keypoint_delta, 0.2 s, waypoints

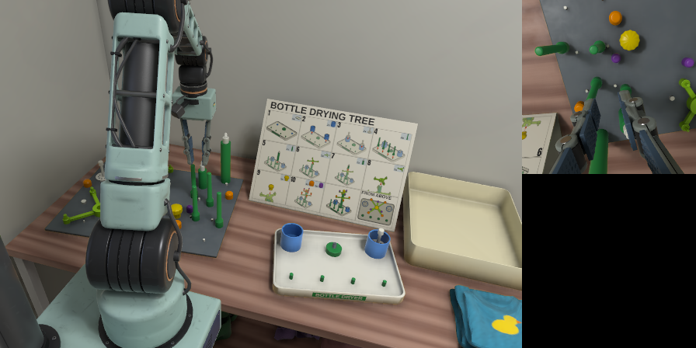R -137 575 903, 1 100 -1, -99 1 10, 26. Base. Camera 747, 3 57 82, 100 -5 0

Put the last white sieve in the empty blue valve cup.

R448503518499500505498500498 B500500500
